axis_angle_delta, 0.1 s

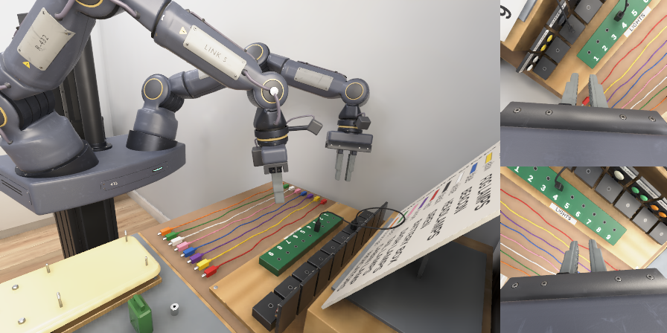R 582 50 140, 19 9 -98, 45 -89 0, 16. L 679 270 140, 7 -19 -98, -94 -35 0, 16. Base. Camera 760 -419 382, -45 83 -34, 86 50 7

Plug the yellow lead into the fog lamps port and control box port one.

right position: -0.9 -1.8 0.3; rotation: -0.37 0.66 0.66 9.9
left position: -0.8 1.0 0.3; rotation: 0.81 0.25 -0.53 8.5
base: 0.0 0.0 0.0
